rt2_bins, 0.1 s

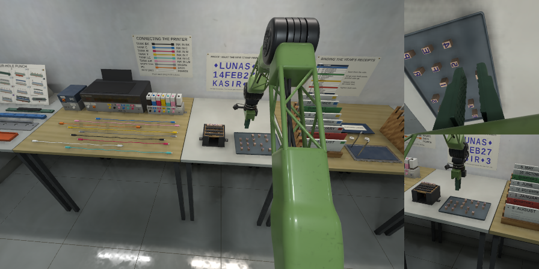R 957 1 82, 0 1 -100, 100 0 0, 17. Base. Camera 25 201 794, 76 5 -64, 7 -100 0

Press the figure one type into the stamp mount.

0 128 111 121 127 128 129 214 128 128 128
